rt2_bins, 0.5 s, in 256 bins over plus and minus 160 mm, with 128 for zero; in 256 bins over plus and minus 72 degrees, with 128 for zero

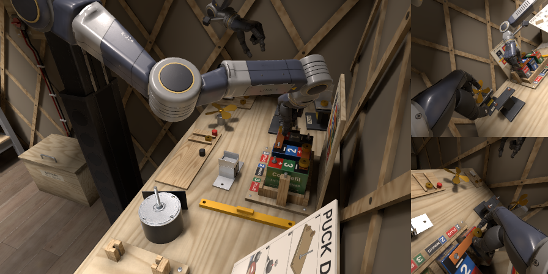R 520 66 133, 0 0 -100, -34 94 0, 9, tips 15 30 125, 15 66 126, 7 43 74, -10 40 66, -21 39 60. L 364 346 260, 48 -21 -85, -78 35 -52, 31, tips 15 -15 125, 15 -78 125, 6 -43 74, -10 -41 66, -22 -39 59. Base. Camera 579 -625 574, -34 75 -57, 92 38 -5

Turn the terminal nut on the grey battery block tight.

0 127 127 127 127 128 75 255 129 136 126 129 120 126 128 128 124 128 128 124 129 129 124 128 128 128 128 128 128 174 128 128 128 128 128 128 128 128 128 128 128 128 128 128 128 128 128 128
